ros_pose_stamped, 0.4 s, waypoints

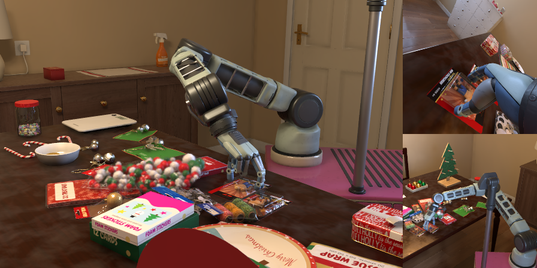R 447 600 20, 0 0 -100, -81 58 0, 66, tips 13 1 104, 20 79 105, 5 79 105, -8 35 48, -18 34 44. Camera 441 1573 387, 10 -96 -26, -99 -11 1
pose: {position: {x: 0.4472, y: 0.6004, z: 0.0202}, orientation: {x: 0.456, y: -0.890, z: 0.000, w: 0.002}}
gripper: {position: 0.0658}
thumb: {thumb_x: 0.0132, thumb_y: 0.0007, thumb_z: 0.1043}
index: {index_x: 0.0199, index_y: 0.0792, index_z: 0.1050}
middle: {middle_x: 0.0055, middle_y: 0.0790, middle_z: 0.1052}
ring: {ring_x: -0.0082, ring_y: 0.0350, ring_z: 0.0482}
little: {little_x: -0.0182, little_y: 0.0344, little_z: 0.0439}

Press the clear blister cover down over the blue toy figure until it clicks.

pose: {position: {x: 0.4476, y: 0.6002, z: 0.0235}, orientation: {x: 0.456, y: -0.890, z: 0.000, w: 0.002}}
gripper: {position: 0.0688}
thumb: {thumb_x: 0.0132, thumb_y: -0.0007, thumb_z: 0.1043}
index: {index_x: 0.0199, index_y: 0.0805, index_z: 0.1050}
middle: {middle_x: 0.0054, middle_y: 0.0805, middle_z: 0.1051}
ring: {ring_x: -0.0082, ring_y: 0.0344, ring_z: 0.0517}
little: {little_x: -0.0177, little_y: 0.0331, little_z: 0.0490}
